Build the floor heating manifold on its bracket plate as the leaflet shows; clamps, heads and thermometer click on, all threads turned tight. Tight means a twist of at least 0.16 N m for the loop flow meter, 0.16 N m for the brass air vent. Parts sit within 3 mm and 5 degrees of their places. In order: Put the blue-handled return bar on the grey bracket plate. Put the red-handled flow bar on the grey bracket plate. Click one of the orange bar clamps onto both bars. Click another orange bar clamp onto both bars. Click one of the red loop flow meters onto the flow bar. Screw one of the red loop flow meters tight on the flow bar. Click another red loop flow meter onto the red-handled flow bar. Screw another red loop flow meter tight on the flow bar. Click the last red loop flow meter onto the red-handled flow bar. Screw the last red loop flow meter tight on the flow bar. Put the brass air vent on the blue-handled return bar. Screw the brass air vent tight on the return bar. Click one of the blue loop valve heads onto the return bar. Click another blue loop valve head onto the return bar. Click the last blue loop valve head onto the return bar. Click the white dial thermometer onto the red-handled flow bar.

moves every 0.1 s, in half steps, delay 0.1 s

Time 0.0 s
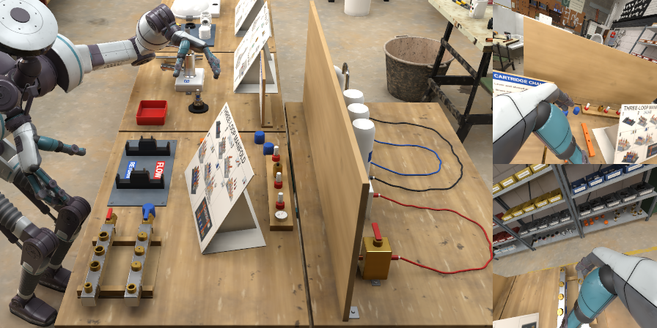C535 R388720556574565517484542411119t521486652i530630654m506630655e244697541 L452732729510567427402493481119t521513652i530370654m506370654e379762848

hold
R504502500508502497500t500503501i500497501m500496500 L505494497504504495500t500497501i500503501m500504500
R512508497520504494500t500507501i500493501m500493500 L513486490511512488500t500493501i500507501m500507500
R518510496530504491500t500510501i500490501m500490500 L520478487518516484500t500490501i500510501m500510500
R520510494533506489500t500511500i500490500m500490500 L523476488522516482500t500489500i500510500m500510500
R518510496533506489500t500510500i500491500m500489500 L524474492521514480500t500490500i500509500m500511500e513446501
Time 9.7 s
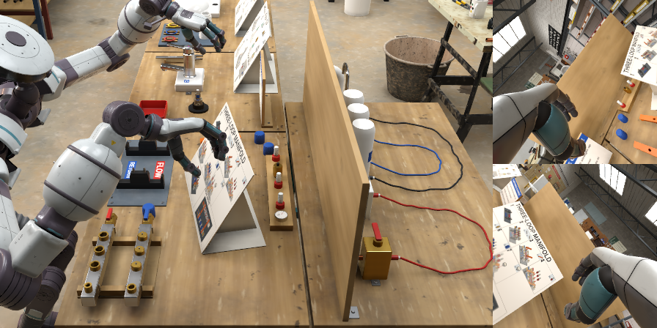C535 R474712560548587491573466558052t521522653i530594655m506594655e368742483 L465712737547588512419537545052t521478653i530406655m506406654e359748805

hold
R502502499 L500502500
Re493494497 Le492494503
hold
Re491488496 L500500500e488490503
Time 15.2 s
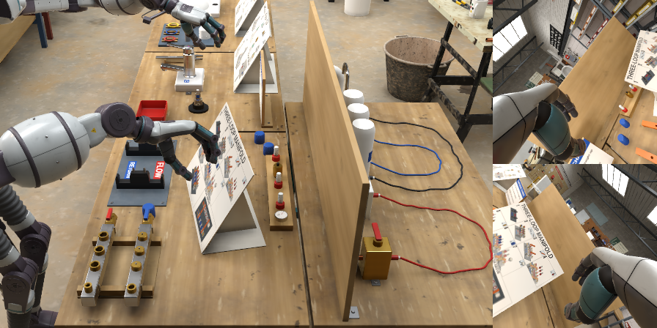C535 R469711554548587489572467561052t521522653i530594655m506594655e333679477 L464706732546588511418538543050t522478653i530407655m506407654e327690805

R443494443491492501500 L495448428492498503500
R435494434488492503500 L491454414489496502500
R430496430487490506500 L487458404487494501500
R429498429488488507500 L487464400487494501500
R428498427486488508500 L488472397487494499500
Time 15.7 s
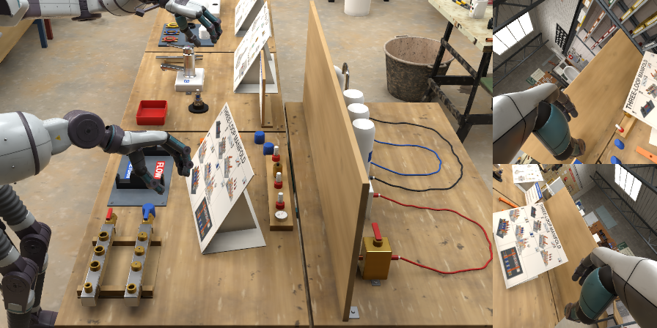C535 R452711537547587484568475569052t521522653i530594655m506594655e314665471 L462694710544590503416540536050t522478653i530407655m506407654e341695798

R429500429486486508500 L486480395487494499500e566530447
R429502429485486510500 L485484396486492497500e566530443
R431504427485488510500 L484488395488492496500e564536436
R429506429486490511500 L484498395488492496500e564542429
R432504429487490510500 L484500395486492497500e561540424
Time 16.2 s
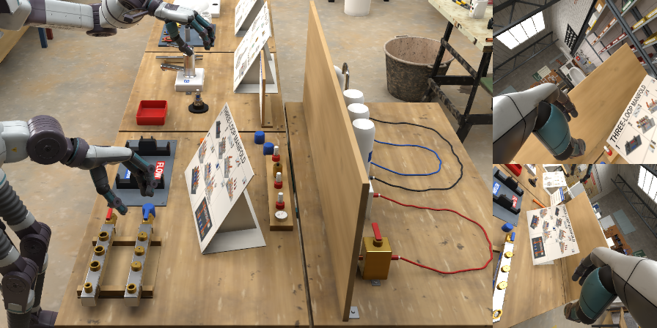C535 R433712518543587477561490579052t521522653i530594655m506594655e293648470 L458689682546588495415546525050t522478653i530407655m506407654e359705783

R435508434487492510500 L482506396487492499500e558542419
R445508442489494509500e451474509 L481510394487492499500e555540414
R453510451493496507500 L481518394488492500500e551540412
R461508456496496505500 L483522397487492501500e544542409
R465506463498498504500 L481524398487492501500e539542407
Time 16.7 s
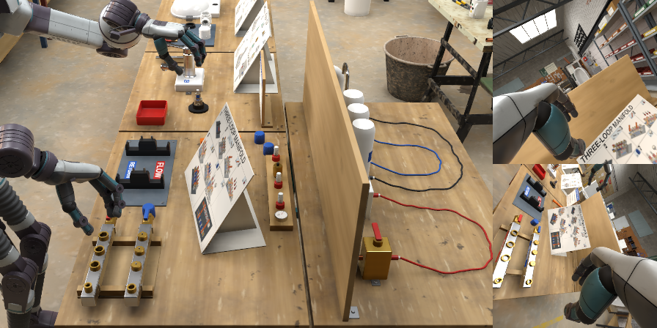C535 R418714502539588472556502583052t521522653i530594655m506594655e279638472 L454692654548587488414549513050t522478653i530407655m506407654e374716762

R480504479 L480532400488492503500e532540407
R494502494498500501500 L479534402489492505500e524540407
R500500500 L480538404487494506500e515540411
L478544405487494506500e508540415
L478548408489494505500e503540418
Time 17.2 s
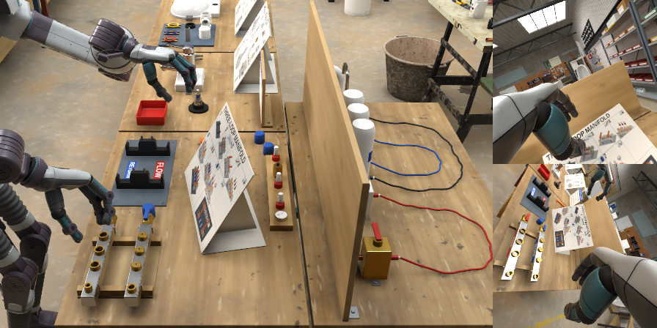C535 R414715498538588471555504583052t521522653i530594655m506594655e274636473 L448701627545587480411546501050t522478653i530407655m506407654e381727737

R500498500 L479550409489496505500e497540419
L478554412490496506500e491542425
L478558415488498507500e484540430
L479562417487500510500e480538434
L480566418487502513500e476538439
